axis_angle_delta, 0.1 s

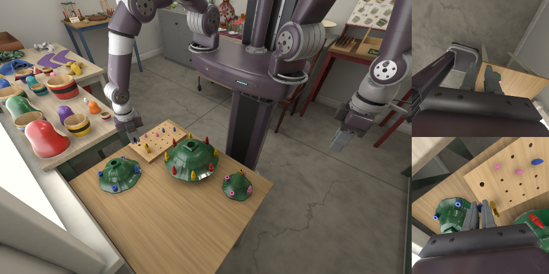R 471 -216 872, -1 0 -100, -94 33 0, 12. L 172 416 1051, 0 -1 -100, 99 11 0, 22. Base. Camera 695 363 1429, -55 -46 -70, -65 76 1

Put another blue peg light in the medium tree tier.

right position: 4.5 -0.7 -0.8; rotation: 0.01 -0.08 -1.00 8.8; gripper: 0.9
left position: 0.0 0.0 0.0
base: 0.0 0.0 0.0
